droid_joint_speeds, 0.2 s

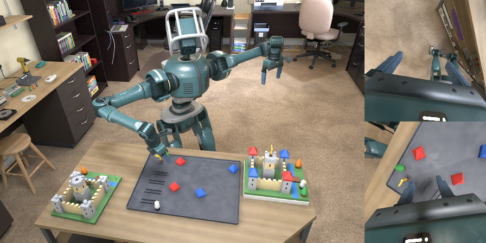R joints 97 89 -102 112 -72 80 -72, 355 -368 112, -2 34 -94, 100 5 0, 55. L joints 120 71 -88 111 -69 115 -135, 358 342 315, 0 0 -100, 0 -100 0, 110. Torso joints 414. Base. Camera 1262 -794 1006, -71 42 -57, 54 84 -5

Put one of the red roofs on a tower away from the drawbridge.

[0.75, -0.33, -1.12, 0.33, 0.33, -0.58, -0.03, 0.50, 0.00, 0.00, -0.01, 0.00, 0.00, 0.00, 0.00, 0.00, 0.001, 0.000, 0.000, 0.00]
